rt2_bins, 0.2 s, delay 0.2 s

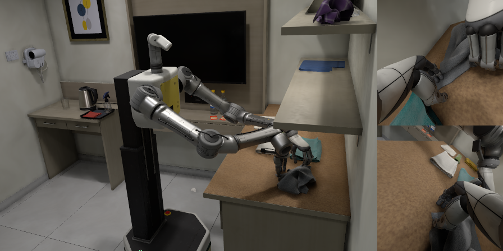R 700 -13 24, 0 0 -100, -8 100 0, 38, tips 14 24 135, 25 77 135, 6 78 135, -11 77 132. L 793 117 20, 3 -2 -100, -86 50 -3, 37, tips 14 -24 134, 25 -77 136, 7 -78 135, -11 -78 131. Base. Camera 884 -1544 887, -37 86 -36, 93 37 -7

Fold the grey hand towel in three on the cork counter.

0 128 128 127 128 128 128 161 128 128 128 128 128 128 128 128 128 128 128 128 131 127 128 128 128 128 163 128 128 128 128 128 128 128 128 128 128 128 128 128 128 128
